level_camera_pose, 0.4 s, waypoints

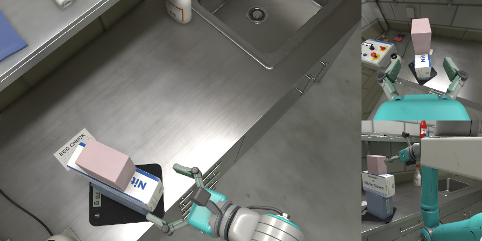R -63 707 134, -83 36 43, 46 0 89, 96. Camera 1985, -4 93 37, 100 4 0
R484677283417536543546500589096

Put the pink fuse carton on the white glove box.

done
